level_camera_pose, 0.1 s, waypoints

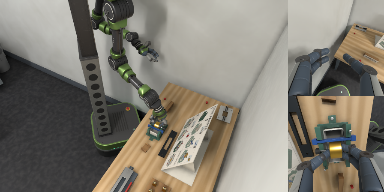R 102 1155 817, -5 100 3, -87 -6 48, 23, tips 0 -20 144, 12 20 147, -12 20 146. L 101 990 1296, 82 57 -6, -7 0 -100, 34, tips 0 26 145, 12 -25 147, -12 -25 147. Base. Camera 1229, 1 74 68, 100 -1 0
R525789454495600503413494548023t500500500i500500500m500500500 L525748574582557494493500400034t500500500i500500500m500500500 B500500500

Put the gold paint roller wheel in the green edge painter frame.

R525789454494600503413493548009t500533483i500471487m500472487 L525748574582557495493500400034
